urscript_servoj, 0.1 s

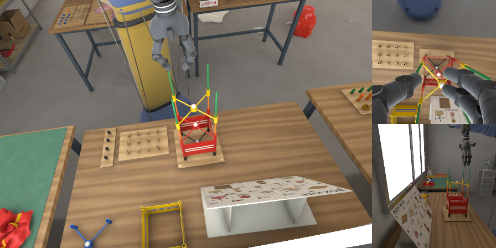R joints 111 40 -113 122 -69 12 105, 635 -153 451, -4 9 -100, 42 91 7, 33, tips 0 -31 178, 15 25 178, -15 24 178. Torso joints 882. Base. Camera 1150 -404 869, -54 27 -80, 53 85 -7
servoj([1.9421, 0.7018, -1.9680, 2.1307, -1.2114, 0.2046, 1.8382])
rq_move(199)
set_thumb([0.000, -0.031, 0.178])
set_index([0.015, 0.025, 0.178])
set_middle([-0.015, 0.024, 0.178])
set_torso([0.882])
set_base([0.000, 0.000, 0.0000])

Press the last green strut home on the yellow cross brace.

servoj([1.9639, 0.7114, -1.9504, 2.1309, -1.2281, 0.2331, 1.8343])
rq_move(105)
set_thumb([0.000, -0.069, 0.173])
set_index([0.015, 0.051, 0.178])
set_middle([-0.015, 0.051, 0.178])
set_base([0.000, 0.000, 0.0002])
